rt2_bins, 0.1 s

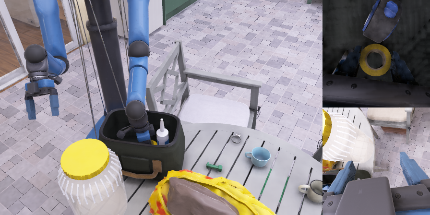R 635 -216 1084, 70 0 -72, -29 -91 -28, 94. L 653 151 839, 0 15 -99, -100 1 0, 59. Camera 1444 107 1764, -74 10 -66, 17 99 -4

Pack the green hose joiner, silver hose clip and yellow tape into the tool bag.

0 128 128 128 128 128 128 0 128 128 123 125 126 128 49
